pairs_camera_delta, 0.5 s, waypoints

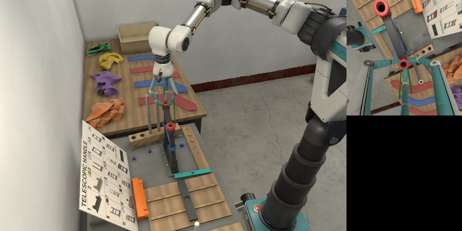R -36 -59 1068, 2 76 65, -76 -41 51, 27, tips 0 -21 198, 17 6 199, -16 13 198. Base. Camera 951, -2 -76 -65

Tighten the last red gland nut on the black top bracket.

position x=+0 y=+0 z=+0 rotation rx=+0.3 ry=+11.7 rz=+10.0 grip=-16 thumb thumb_x=+0 thumb_y=+13 thumb_z=-4 index index_x=-19 index_y=-3 index_z=-6 middle middle_x=+12 middle_y=-18 middle_z=-6 | base forward=+1 left=+0 turn_left=+0.0
